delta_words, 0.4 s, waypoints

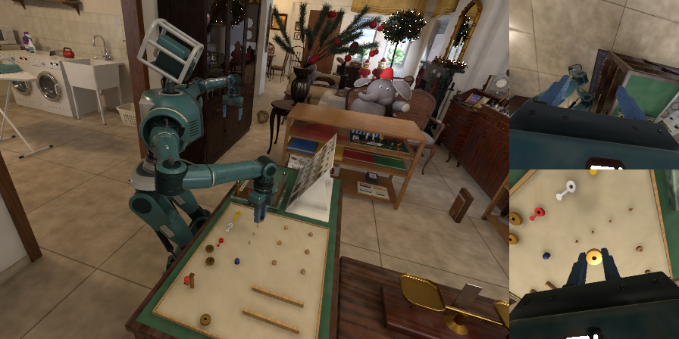R 73 606 766, 1 100 0, 58 -1 82, 27. L -92 475 1522, 0 100 0, 95 0 -31, 86. Base. Camera 714, 4 47 88, 100 -9 0

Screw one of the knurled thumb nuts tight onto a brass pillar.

R right 41 up 15 away 118 ccw 25 close 27 L up 1 tipaway 0
